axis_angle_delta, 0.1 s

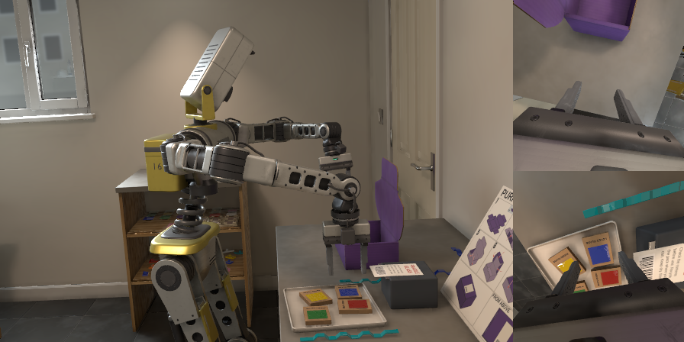R 504 -307 73, 0 0 -100, 98 21 0, 70. L 441 243 151, 14 -24 -96, -97 -21 -9, 60. Base. Camera 614 -1615 565, -24 96 -18, 97 23 -6

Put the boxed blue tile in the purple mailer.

right position: -0.3 0.0 -3.5; rotation: -0.34 0.93 0.17 0.1
left position: 0.0 0.0 0.0
base: 0.0 0.0 0.0
